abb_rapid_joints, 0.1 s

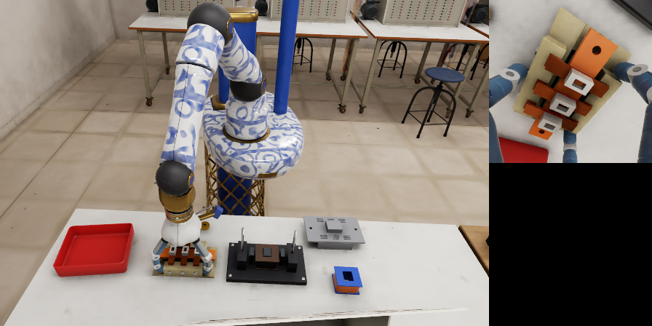R joints 31 42 4 99 -4 39 -13, 482 -228 27, -1 1 -100, 98 -22 -1, 107, tips 0 -62 147, 54 30 147, -54 30 147. Torso joints 574. Base. Camera 1026 -203 703, -79 16 -59, 18 98 3
MoveAbsJ [31.5,42.3,4.1,99.4,-4.5,39.1,-12.5], vmax, fine, tool0;
g_MoveTo 107.4;
Set_thumb [0.0,-61.6,146.8];
Set_index [54.2,30.1,146.7];
Set_middle [-53.7,30.0,146.5];
Set_torso [574.0];
Set_base [0.0,0.0,0.0];

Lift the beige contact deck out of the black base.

g_MoveTo 124.4;
Set_thumb [0.0,-70.1,146.8];
Set_index [60.9,34.7,146.8];
Set_middle [-61.5,35.9,146.5];
Set_base [0.0,0.1,0.0];
